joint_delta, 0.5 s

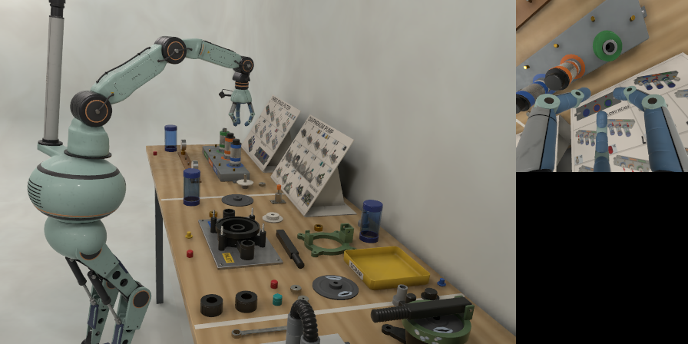R joints 8 44 55 1 74 -10, 631 -86 179, 0 0 -100, 100 3 0, 39, tips 0 -28 146, 24 14 146, -24 14 146. Torso joints 289. Base. Camera -852 -1689 641, 68 67 -30, 72 -70 5

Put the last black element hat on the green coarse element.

R500499502500499499500t500500500i500500500m500500500 B489472491
